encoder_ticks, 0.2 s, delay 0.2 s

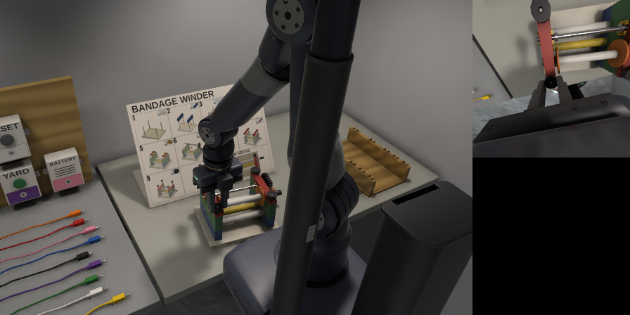R joints -26 20 125 0 35 23, 295 117 133, 0 0 -100, 6 -100 0, 24. Torso joints 582. Base. Camera -409 462 851, 71 -39 -59, -46 -89 4
1749,2274,3472,2048,2450,2310,24,582,0,0,2048

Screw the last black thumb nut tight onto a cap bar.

1752,2272,3472,2049,2449,2912,14,582,0,0,2048
